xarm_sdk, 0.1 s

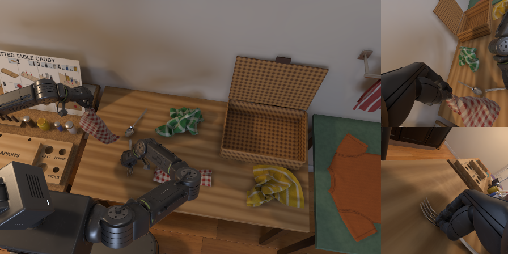R 408 -87 19, 0 1 -100, -27 96 1, 0, tips 10 35 99, 18 39 104, 3 40 104, -10 41 101, -23 44 92. L 515 51 352, 1 0 -100, -71 71 -1, 0, tips 12 -37 105, 18 -44 106, 3 -43 106, -10 -38 102, -23 -40 92. Base. Camera -51 -435 1420, 45 6 -89, 15 -99 1
right.set_servo_cartesian([407.6, -86.8, 19.4, 179.6, 0.0, -164.5])
right.set_gripper_position(0)
right.move_thumb(9.6, 34.8, 99.3)
right.move_index(18.3, 38.6, 104.3)
right.move_middle(2.9, 40.1, 103.9)
right.move_ring(-9.8, 41.1, 101.3)
right.move_little(-23.3, 44.1, 92.1)
left.set_servo_cartesian([515.2, 50.6, 351.7, -179.7, 0.2, -135.1])
left.set_gripper_position(0)
left.move_thumb(11.5, -36.5, 104.7)
left.move_index(18.3, -44.2, 106.1)
left.move_middle(3.0, -43.1, 106.2)
left.move_ring(-10.4, -38.3, 102.4)
left.move_little(-22.8, -40.0, 91.7)
base.move(0.0, 0.0, 0.0)

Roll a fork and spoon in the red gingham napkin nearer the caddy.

right.set_servo_cartesian([407.4, -87.2, 16.8, 179.7, -0.1, -164.4])
right.move_thumb(8.7, 35.6, 99.0)
right.move_index(18.8, 38.9, 104.2)
right.move_middle(2.5, 41.5, 105.5)
right.move_ring(-10.1, 42.1, 101.9)
right.move_little(-23.2, 44.1, 92.1)
left.set_servo_cartesian([515.5, 50.4, 371.5, -179.8, 0.2, -135.2])
left.move_thumb(17.2, -71.7, 83.5)
left.move_index(15.4, -21.5, 94.9)
left.move_middle(4.0, -31.5, 99.8)
left.move_ring(-10.4, -38.9, 102.4)
left.move_little(-23.2, -40.2, 91.7)
base.move(-0.1, -0.1, 0.0)
